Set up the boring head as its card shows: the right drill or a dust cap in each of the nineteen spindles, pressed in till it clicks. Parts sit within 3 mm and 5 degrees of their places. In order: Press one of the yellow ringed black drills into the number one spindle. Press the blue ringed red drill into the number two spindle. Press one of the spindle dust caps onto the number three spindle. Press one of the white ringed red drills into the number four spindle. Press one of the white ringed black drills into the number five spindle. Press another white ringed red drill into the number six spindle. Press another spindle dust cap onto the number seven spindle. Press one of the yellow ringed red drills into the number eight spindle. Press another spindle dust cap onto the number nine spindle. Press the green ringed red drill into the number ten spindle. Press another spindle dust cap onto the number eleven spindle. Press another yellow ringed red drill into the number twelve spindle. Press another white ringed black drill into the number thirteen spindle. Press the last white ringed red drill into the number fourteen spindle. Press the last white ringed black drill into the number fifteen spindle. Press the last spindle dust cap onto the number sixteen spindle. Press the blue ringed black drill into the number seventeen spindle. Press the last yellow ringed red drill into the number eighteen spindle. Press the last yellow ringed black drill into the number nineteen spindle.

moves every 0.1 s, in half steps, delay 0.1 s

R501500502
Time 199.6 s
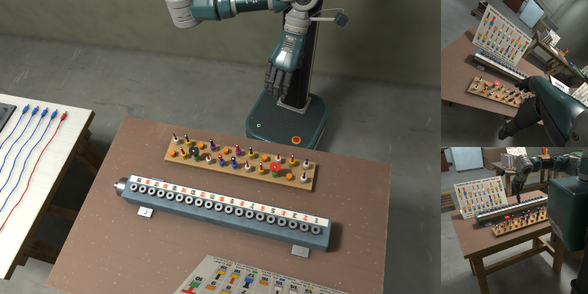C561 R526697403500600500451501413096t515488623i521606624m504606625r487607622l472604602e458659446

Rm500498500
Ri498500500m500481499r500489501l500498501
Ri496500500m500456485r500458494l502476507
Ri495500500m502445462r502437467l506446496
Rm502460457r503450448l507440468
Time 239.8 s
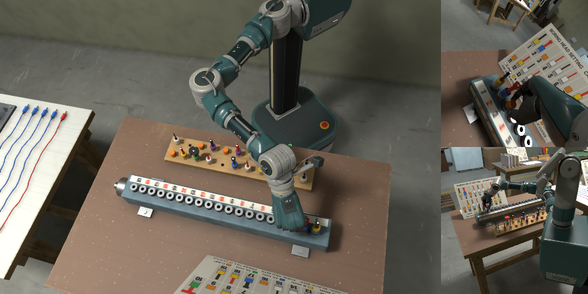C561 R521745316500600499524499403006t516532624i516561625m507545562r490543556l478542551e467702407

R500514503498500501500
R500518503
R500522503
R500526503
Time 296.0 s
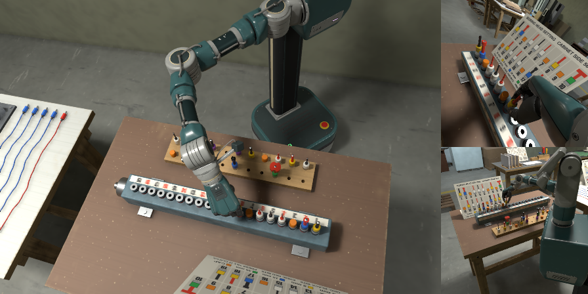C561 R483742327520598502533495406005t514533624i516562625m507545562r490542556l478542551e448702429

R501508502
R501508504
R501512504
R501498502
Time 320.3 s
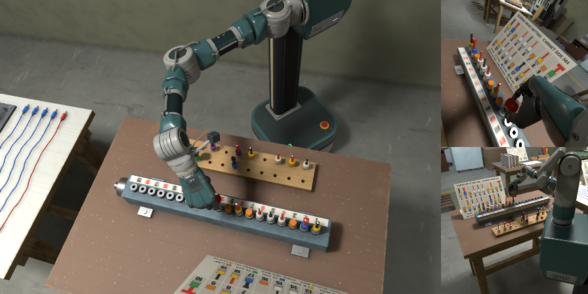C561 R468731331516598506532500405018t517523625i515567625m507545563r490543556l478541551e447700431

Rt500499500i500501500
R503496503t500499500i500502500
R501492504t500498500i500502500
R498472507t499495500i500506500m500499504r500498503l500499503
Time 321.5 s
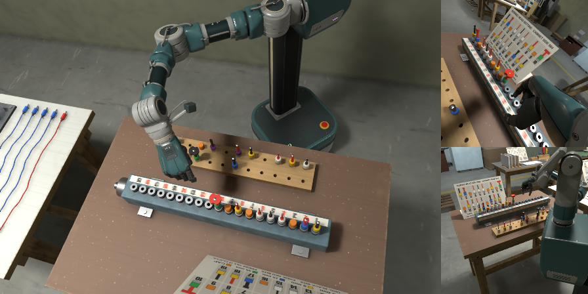C561 R449729355517599504526500403026t515518625i515575625m507543574r490540565l478539558e438699453

R442530585500508500500
R442530585502508499500
R442530585502508499500
R442532583500508500500
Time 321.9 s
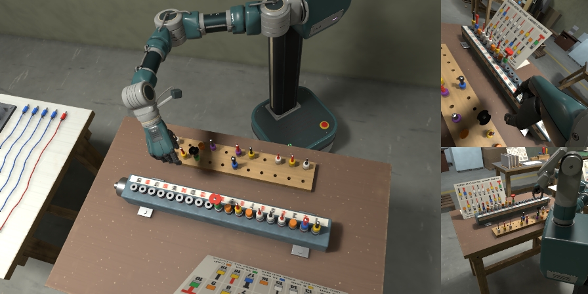C561 R436735373518598503520500402026t515518625i515575625m507543574r490540566l479539559e436700472

R445536577500506500500
R459538560500504500500
R475536541
R489522521
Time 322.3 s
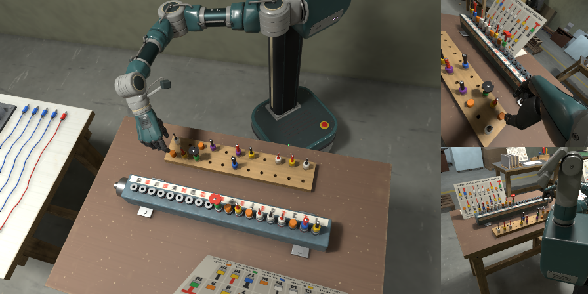C561 R425743387518598502516499401026t515518625i515575625m507543574r490540566l479539559e437703486

hold
hold
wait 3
R503500497
hold
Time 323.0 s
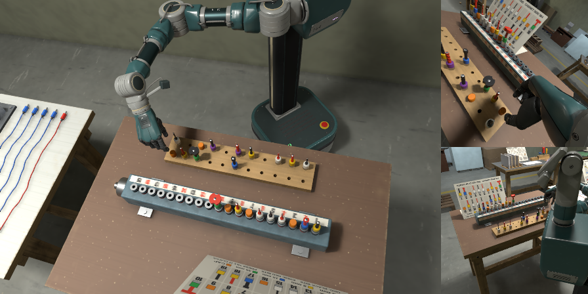C561 R424745389518598502516499401026t515518625i515575625m507543574r490540566l479539559e437704488

hold
hold
R504518499501500502500t500506500i500495500e499518493
R504542499t500508499i501493499e499524493
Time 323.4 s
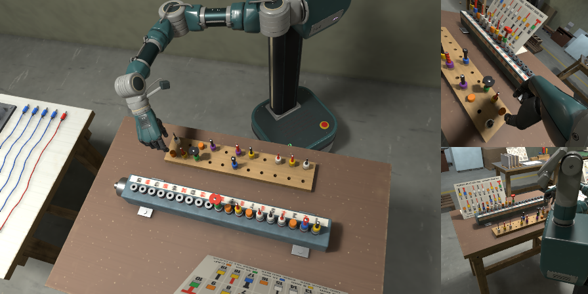C561 R424745388518598502516499401026t515518625i515575625m507543574r490540566l479539559e437704488

R503564497t500502500i500498500
R502574499t500505499i500495499
R503566500t501513497i502487497m500500498r500501498l500500498
R503546500t500504499i500497499m499500500r500501500l500500501
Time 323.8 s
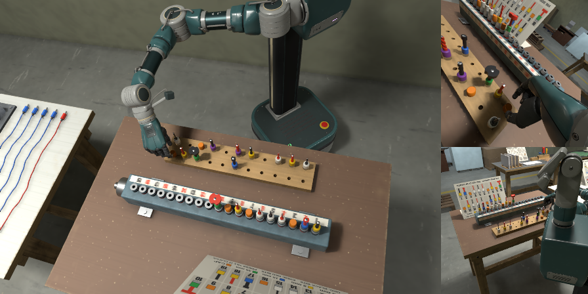C561 R424760388517598503516500401016t515525624i515568625m507543574r490540566l479539559e438709487

R503522500501500502500t499495501i499505501m500500501r500500501l500500501
R503508500i498509502m500500502
hold
Ri500501500
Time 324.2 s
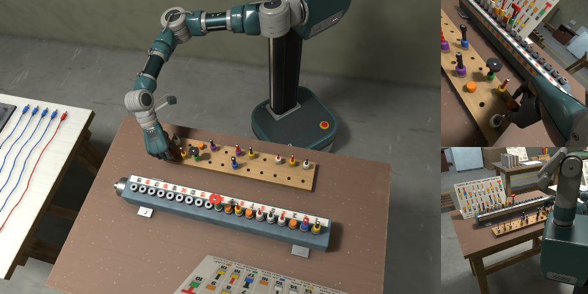C561 R424764388517599503516500401018t515524624i515570625m506543574r490540566l479539560e438711487

Rt500504500i500498500
Rt500506500i500496500
R503500503i500496500
Rt500505500i500495500
R503500500t500504500i500496500
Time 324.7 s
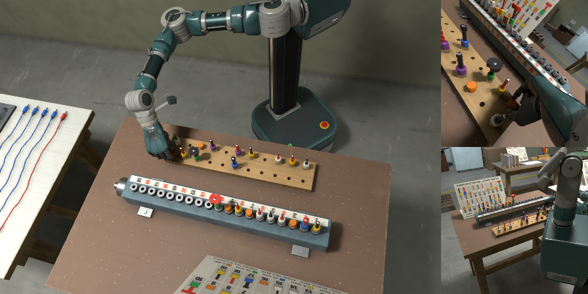C561 R424764388517599503516500401010t515529624i515566625m506543574r490540566l479539560e438711487

Rt500504500i500496500
Rt501500500
R503500500t501510497i501490497m500500499r500500499l500500499
Rt502520493i503481493m500500497r500500497l500500497
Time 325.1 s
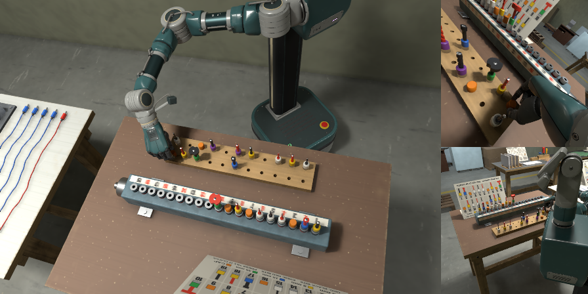C561 R424764388517599503516500401008t515531625i515564626m506543574r490540566l479539560e438711487

R503494500t503528488i505474489l501500497
R503486500m500500497r500500497
R503466500i505474489m500500497r500500497l501501498
R505446496t502526489m500500497l501500498
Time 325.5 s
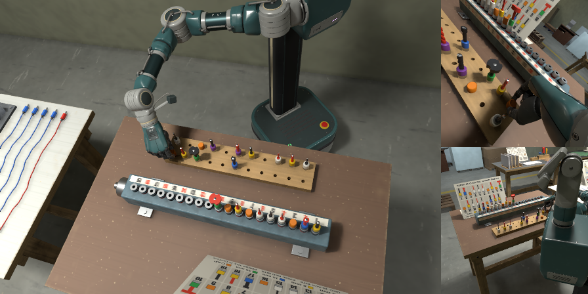C561 R424762388517599503516501401005t515533624i515563625m507544571r490540563l479539557e438711487

R513430481m500500497r500500497l500500498
R525422462500502500500m500500497l500500498
R541434440m500500497r500501497l500500498
R550454424500504500500
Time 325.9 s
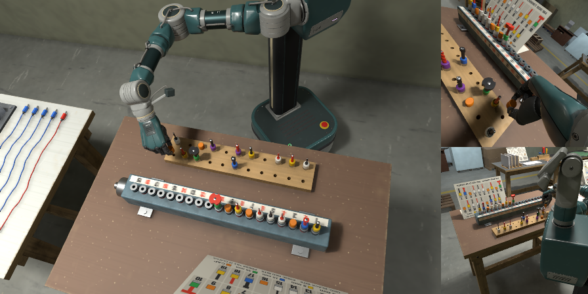C561 R428747383517599503515500401005t515533624i515563625m507544567r490540560l479540554e437706485

R555470414500504500500m500500497r500501498l500501498
R556478412500504500500
R557484413500506500500
R557484413497506500500m500501499r500501499l500501499
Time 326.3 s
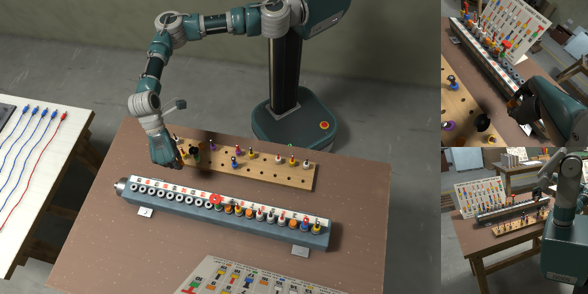C561 R441741363517598503511501401005t515533624i515563625m507544564r490541557l478541552e436700467

R555484414497506500500
R555484414498506501500
R555486414r499501499e519510412
R554490419500504500500
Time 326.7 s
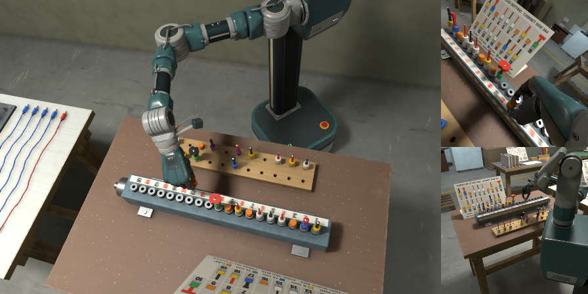C561 R451739346517598502508500400005t515533624i515563625m507545563r490542556l478542551e438699454

R546498434
R533506455
R516506478
R505502496
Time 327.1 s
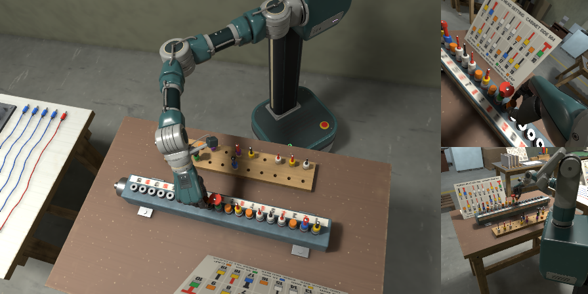C561 R460739333518598502507501400005t515533624i515563625m507545563r490543556l478542551e443701439

R503498503498500501500
hold
hold
hold
hold
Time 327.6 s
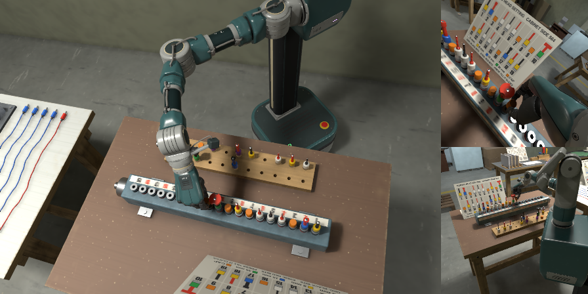C561 R460739333517598501507500400005t515533624i515563625m507545563r490543556l478542551e443701439

R500498506
hold
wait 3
R503502503
R503504503497500500500
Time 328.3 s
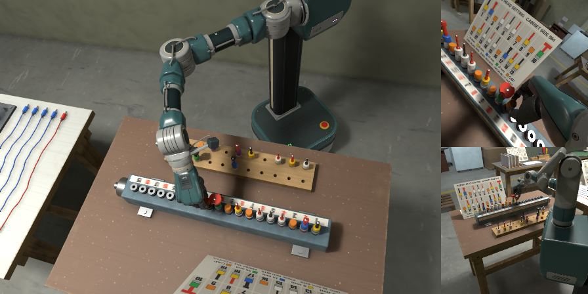C561 R460739333517598501507500400005t515533624i515563625m507545563r490543556l478542551e443701439

R501506504
R501506504
R500508503
R501508502
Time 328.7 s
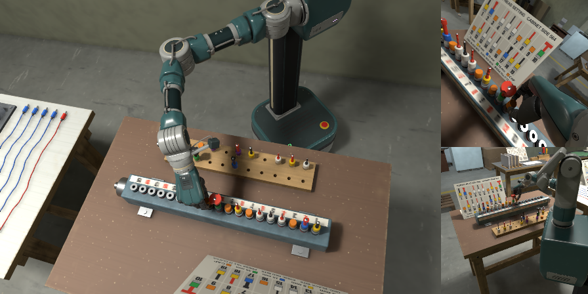C561 R460741334517598500507499400005t515533624i515563625m507545563r490543556l478542551e443701440

R501510502
R503510503
R501510502
R501510502
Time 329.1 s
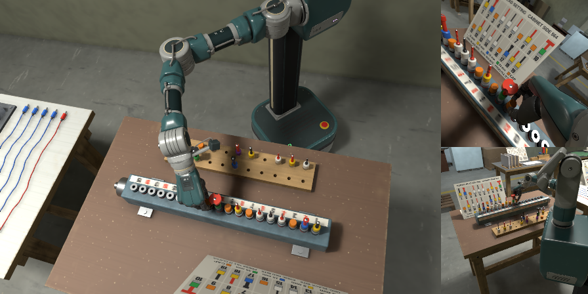C561 R460743334517598500507499400005t515533624i515563625m507545563r490543556l478542551e443701440

R501510502
R501510502
R501512502
R501516502
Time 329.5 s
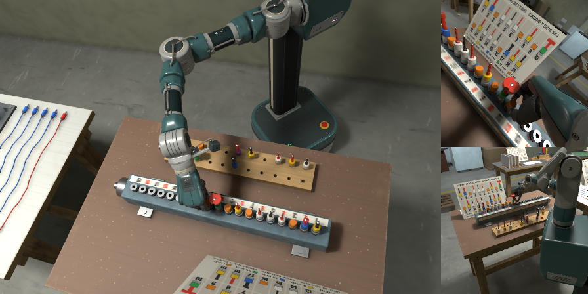C561 R460745334518598500506499400005t515533624i515563625m507545563r490543556l478542551e443701440

R501520502
R501524502
R501528502
R503532500
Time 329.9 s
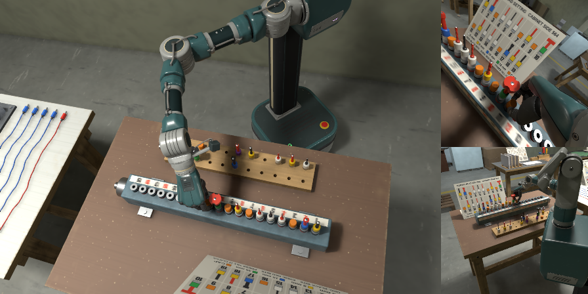C561 R460745334518598499506498400005t515533624i516562625m507545563r490543556l478542551e443701440

R502500499501500502500
hold
hold
hold
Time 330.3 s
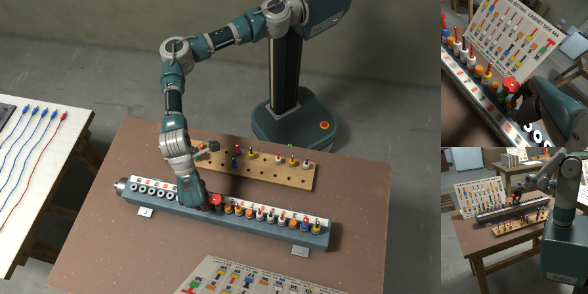C561 R460745333518598499506498400006t515532624i516561625m507545563r490543556l478542551e443701440

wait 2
R504496502501500502500
R503492503
R503490503
Rt503528489i504476490
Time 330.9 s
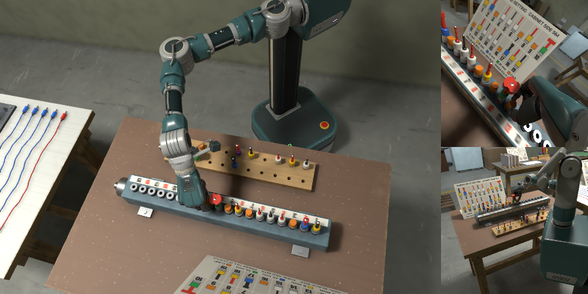C561 R460745333517599500506499400006t515532624i516562625m507545563r490543556l478542551e443701440

hold
hold
hold
R507492502
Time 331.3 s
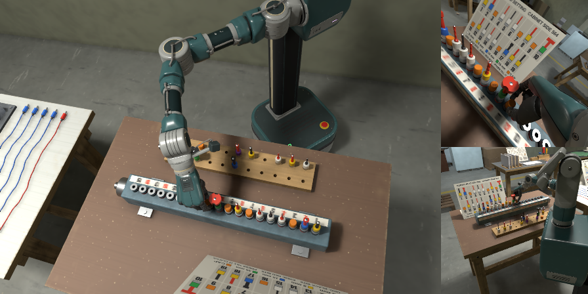C561 R459745334517599500506499400006t517533624i520562625m507545563r490543556l478542551e442701441

R507492502500498500500t501521492i499479491
Rt500507498i499493498
R504494502t501500500i501500500
Rt501499500i502501500
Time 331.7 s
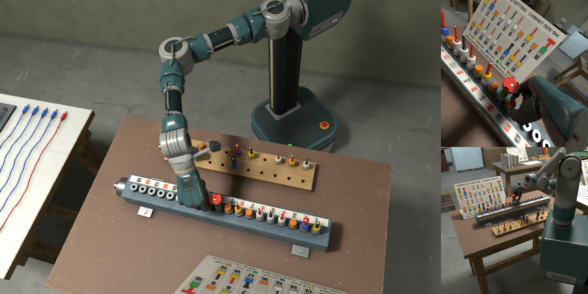C561 R460745334517599500506499400007t516532624i519563625m507545563r490543556l478542551e442701440

Rt501499500i501502500
R501496502t501499499i501503500
R501492502t501498499i501503500
R500470503t501498499i501501500
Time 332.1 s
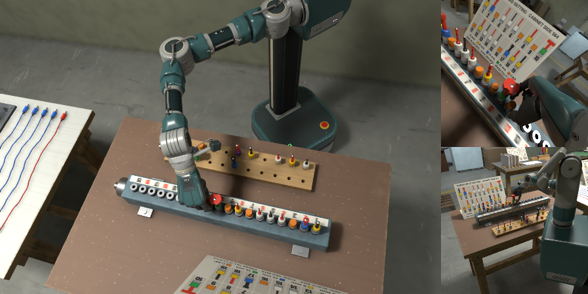C561 R460744333517599500507499400011t517529624i521565625m507545563r490543556l478542551e443701440

R500444503i500499500
R501416504t499497500i497500500m500499504r500498503l500499501
R507402505i496501500m500498507r500498506l501498505
R526414515500498500500t498498501i496502500m500498507r500498506l500499504
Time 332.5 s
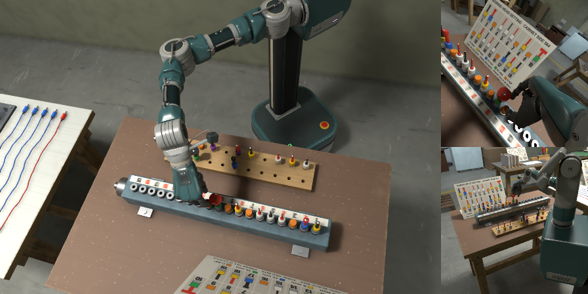C561 R460727334517599500506499400014t516526624i519566625m507543567r490541559l478540553e444701438

R549440529500496500500i497502500m499500506r500500503l500499503
R572476543500496500500m499501504r500500502l500500502
R586508550502494499500r500500502
R593526552502492499500i499500500m500501502l501500502
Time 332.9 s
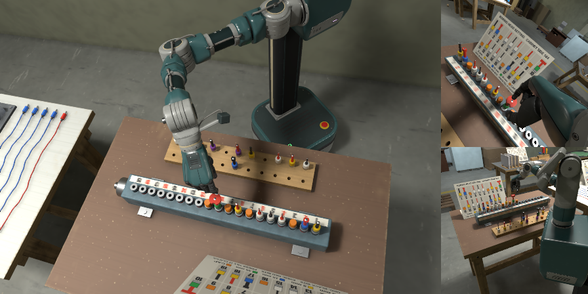C561 R472721340517599500509499400016t515525624i516568625m506543573r490540563l478540556e443700440

R592532550502492499500m500500501r500500502e490506522
R592532550502492499500r500500502l500500502e495502518
R592530550500490500500r500500502l500500502e495502512
R591534553500490500500
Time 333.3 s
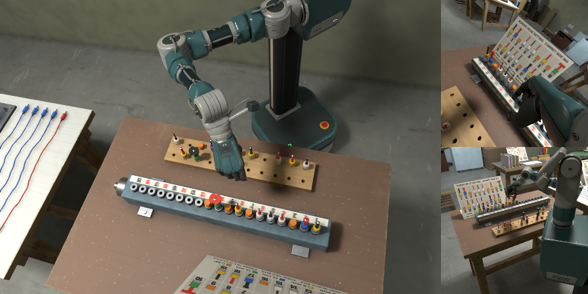C561 R491727351517599502515499401016t515525624i515568625m506543574r490540565l478540558e441700445

R592532550502492499500
R592534550502492499500
R592532550500492500500
R589534550500494500500
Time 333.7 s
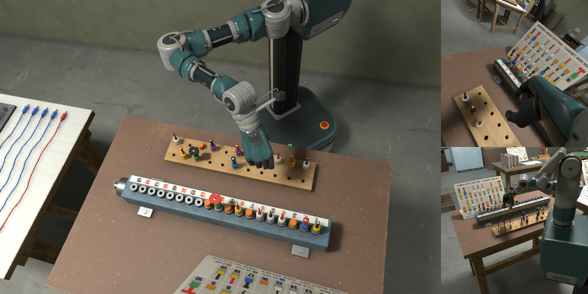C561 R510735362517599503521500402016t515525624i515568625m506543574r490540566l478539559e441700445

R586536547502494499500
R568540539
R545536527500498500500
R523522514
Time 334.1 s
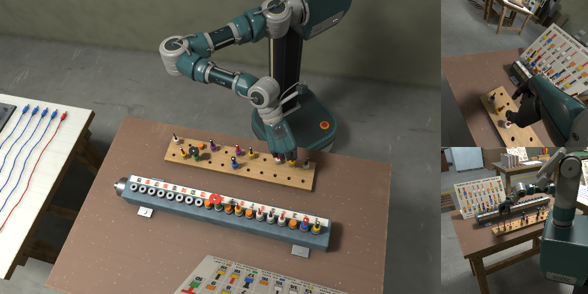C561 R527744372517599504524500403016t515525624i515568625m506543574r490540566l478539559e443700439

R508506506
hold
hold
R498518501
R497538500
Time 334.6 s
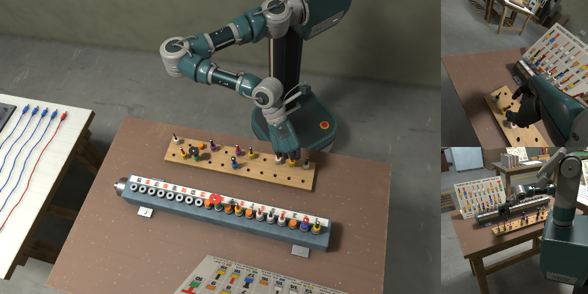C561 R528745372517598504525500403016t515525624i515568625m506543574r490540566l478539559e443700439

R499558498
R500566500
R501558502
R501540502
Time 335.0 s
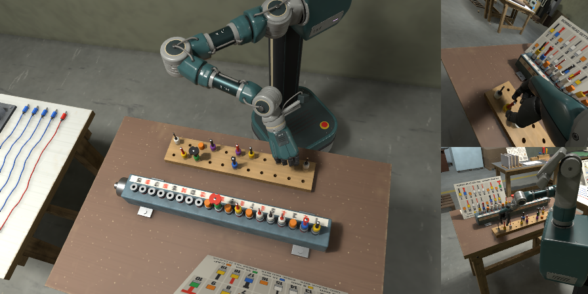C561 R527756372517598505525500403016t515525624i515568625m506543574r490540566l478539559e443700439

R501520504
hold
hold
R501498502
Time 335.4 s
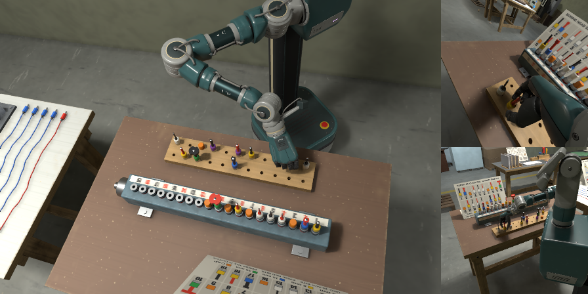C561 R527762372517598505525500403016t515525624i515568625m506543574r490540566l478539559e444700438

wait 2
R501500502t500505500i500495500
R500502500
Rt500505500i500495500
Rt500504500i500494500
Rt500499500
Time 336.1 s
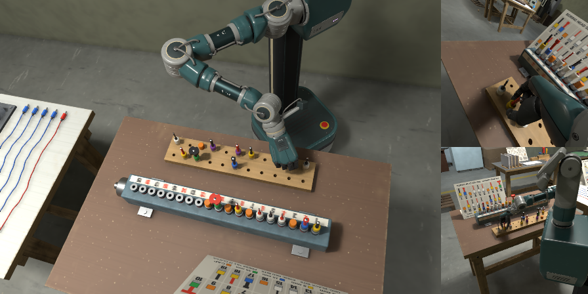C561 R527762372517598504525500403009t515529625i515564626m506543574r490540566l478539559e444700438

R501500502t500501499i500498499
Rt501512497i502489496m500500499r500500499l501500499
R501498504t502524492i504480492m500500497r500500497l501500497
R501492504t503530488i505474488
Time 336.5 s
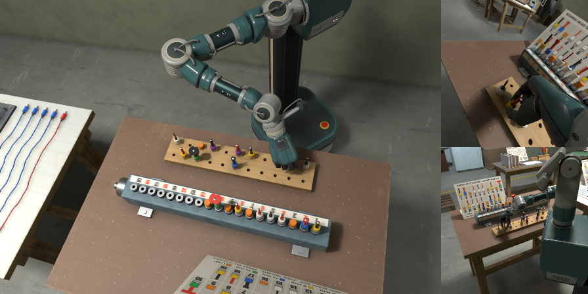C561 R527762371517598504525500403007t515530624i516560625m506543573r490540566l479539559e444700438

R501484502t503528489m500500497r500500497l501500497
R501464502i504473488m500500497r500500497
R497444503m500500497l500500498e493504514
R479424500m500500497r500500497l500500498
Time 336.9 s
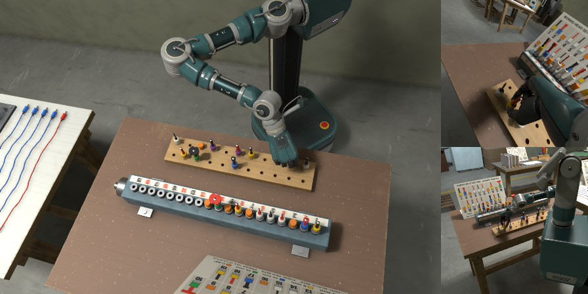C561 R527757372517598504524500403005t515532624i516560625m506544569r490540562l479540555e443700438

R458420497
R430436492m500500497r500501497l500501498
R409456490
R399472488i505474488m500500497r500501498l500501498e481496567
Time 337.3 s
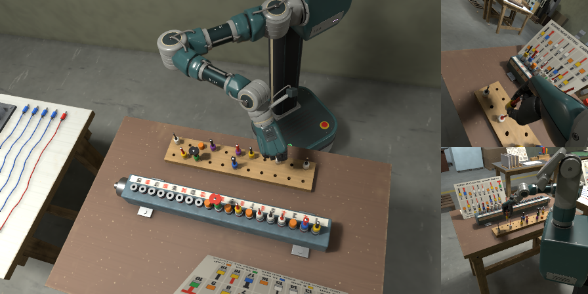C561 R516743370517599504525500403005t515532624i516560625m506544566r490540558l478540553e440699446

R397480489e488502556
R396484487
R394484489500502500500t504527489m500501498r500501499l500501499
R394484489
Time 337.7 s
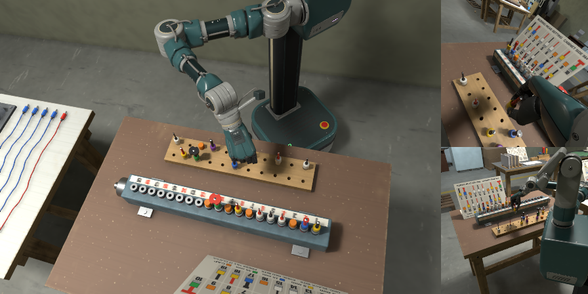C561 R490738366517598504524500403005t515532624i516560625m506544563r490541557l478541551e437698460

R397482486
R399484479r499501499e500510497
R401486469e501514483
R410490451
